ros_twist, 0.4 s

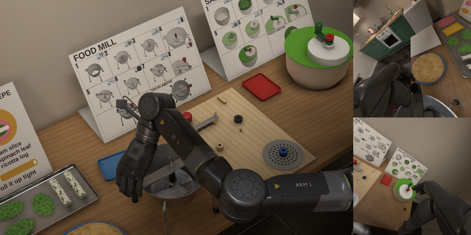R 436 -10 442, 0 0 -100, 100 0 0, 96, tips 15 -12 123, 21 106 124, 4 106 125, -13 107 122, -28 104 102. L 385 714 186, 1 0 -100, 50 -87 0, 32, tips 15 -23 125, 21 -71 126, 4 -71 125, -13 -71 122, -27 -73 110. Base. Camera -566 945 1350, 67 -26 -70, -41 -91 -6

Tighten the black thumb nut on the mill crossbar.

right_twist: {linear: {x: 0.001, y: 0.000, z: 0.000}, angular: {x: 0.00, y: 0.00, z: 0.00}}
right_gripper: {position: 0.096}
right_thumb: {thumb_x: 0.000, thumb_y: 0.000, thumb_z: 0.000}
right_index: {index_x: 0.000, index_y: 0.000, index_z: 0.000}
right_middle: {middle_x: 0.000, middle_y: 0.000, middle_z: 0.000}
right_ring: {ring_x: 0.000, ring_y: 0.000, ring_z: 0.000}
right_little: {little_x: 0.000, little_y: 0.000, little_z: 0.000}
left_twist: {linear: {x: 0.001, y: -0.001, z: 0.000}, angular: {x: 0.00, y: 0.00, z: 1.29}}
left_gripper: {position: 0.021}
left_thumb: {thumb_x: 0.000, thumb_y: -0.019, thumb_z: 0.000}
left_index: {index_x: 0.000, index_y: 0.017, index_z: 0.000}
left_middle: {middle_x: 0.000, middle_y: 0.013, middle_z: 0.000}
left_ring: {ring_x: 0.000, ring_y: 0.016, ring_z: -0.001}
left_little: {little_x: 0.000, little_y: 0.010, little_z: -0.003}
cmd_vel: {linear: {x: 0.000, y: 0.000}, angular: {z: 0.000}}
